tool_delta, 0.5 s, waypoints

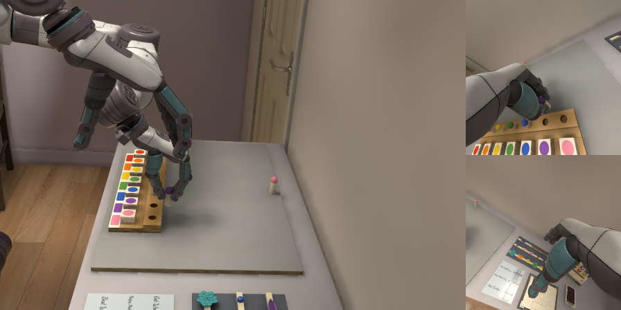R -126 333 705, 0 100 0, 100 0 7, 119, tips 21 -14 152, 30 130 154, 6 130 155. L -105 635 1072, 1 100 -1, -94 1 -33, 7, tips 21 -44 153, 34 -72 155, 9 -72 154. Base. Camera 722, 3 44 90, 100 -8 0

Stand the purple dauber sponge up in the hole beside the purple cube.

R500500500500500500500t500500500 L471529508499499500493t502494499i499506498m500503499 B500500500
